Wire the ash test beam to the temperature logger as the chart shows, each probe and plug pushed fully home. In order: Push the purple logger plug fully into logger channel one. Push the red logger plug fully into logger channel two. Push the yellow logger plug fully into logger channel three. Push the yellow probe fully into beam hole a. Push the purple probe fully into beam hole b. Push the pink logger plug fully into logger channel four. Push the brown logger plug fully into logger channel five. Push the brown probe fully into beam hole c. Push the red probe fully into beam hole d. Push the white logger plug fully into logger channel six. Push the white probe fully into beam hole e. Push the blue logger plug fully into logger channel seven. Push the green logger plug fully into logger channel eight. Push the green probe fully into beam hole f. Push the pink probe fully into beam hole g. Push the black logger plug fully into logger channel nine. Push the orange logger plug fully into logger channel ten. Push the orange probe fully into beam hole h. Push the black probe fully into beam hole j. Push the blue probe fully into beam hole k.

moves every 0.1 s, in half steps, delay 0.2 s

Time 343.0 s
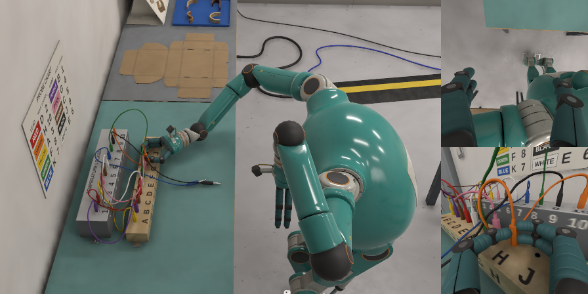C543 R432842606417500444444497583005t500488629i512510630m488510630e533807679 L541773492500600501506499600126t500575645i512426647m488426647e561752430

R500500498t500497500i500503500m500503500
R499500498t500496500i500504500m500504500
Rt500493500i500507500m500507500
Ri500507500
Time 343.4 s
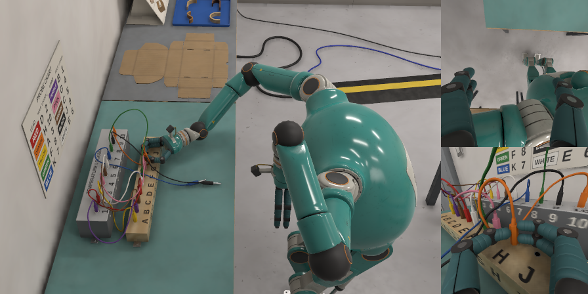C543 R432842606417501444444498583011t500485629i512513630m488513630e532806679 L540773492500600501506499600126t500575645i512426647m488426647e561752430

R502500500i500505500m500505500
R509500506t500499500i500502500
R519498515
R532490522502500499500
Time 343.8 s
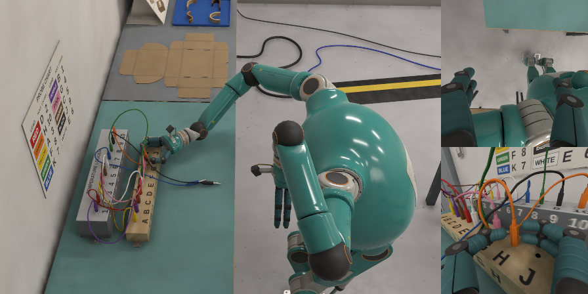C543 R433842606417501444444498583022t500480629i512519630m488519630e533805680 L540773492500600501506499600126t500575645i512426647m488426647e561752430

R540478530505498497500
R545464534514492491500
R549452537525488483500
R547442534534482477500
